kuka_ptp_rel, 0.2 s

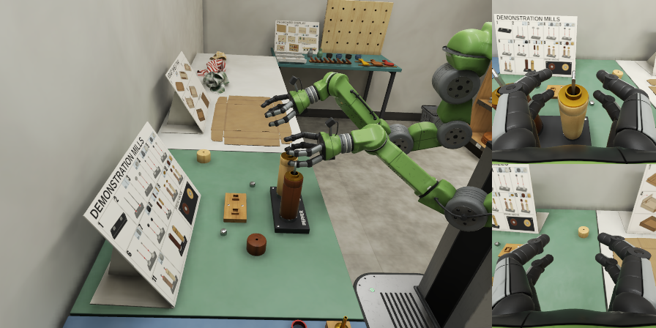R joints 15 -16 71 76 43 -83 98, 659 -276 1015, 89 7 -44, 8 -100 0, 71, tips 18 -44 146, 18 43 146, -18 43 147, -18 -43 147. L joints -42 -22 70 68 -36 -64 154, 608 -57 990, 98 -1 -19, -1 -100 0, 66, tips 18 41 147, 18 -41 147, -18 -41 147, -18 41 147. Torso joints 594. Base. Camera 787 821 1480, -4 -85 -52, -100 2 5

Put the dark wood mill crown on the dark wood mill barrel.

R: PTP_REL {A1 0.00, A2 -0.09, A3 0.04, A4 0.09, A5 0.01, A6 -0.03, A7 0.02}
R: GRIP(71.6)
L: PTP_REL {A1 -1.84, A2 -3.05, A3 2.03, A4 3.30, A5 0.74, A6 -3.23, A7 0.04}
L: GRIP(68.7)
L: SET_thumb({thumb_x 0.0, thumb_y 1.8, thumb_z 0.0})
L: SET_index({index_x 0.0, index_y -1.6, index_z 0.0})
L: SET_middle({middle_x 0.0, middle_y -1.6, middle_z 0.0})
L: SET_ring({ring_x 0.0, ring_y 2.3, ring_z 0.2})
